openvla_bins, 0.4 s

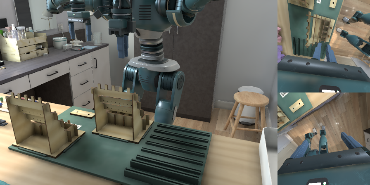R -281 -266 1131, 0 93 37, -79 -22 57, 110. L -55 -136 825, 1 93 37, 38 -35 86, 18. Base. Camera 487, -1 -93 -38

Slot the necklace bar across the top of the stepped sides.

128 128 128 128 128 128 255 135 116 141 128 128 128 41 128 128 128
